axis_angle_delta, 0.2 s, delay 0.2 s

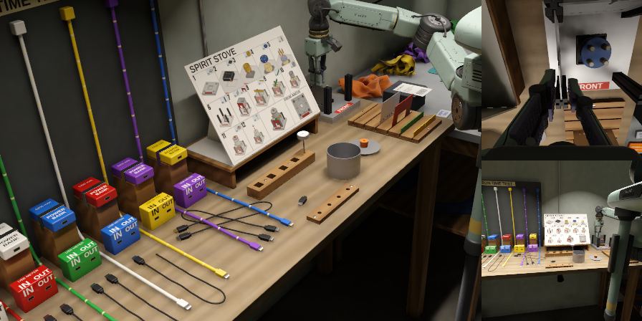R 769 49 999, 1 0 -100, 11 -99 0, 17. Base. Camera -483 1326 1703, 70 -52 -49, -63 -78 -8

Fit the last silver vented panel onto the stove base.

position: -6.8 -4.1 3.6; rotation: 0.00 0.00 -1.00 31.4; gripper: 2.4
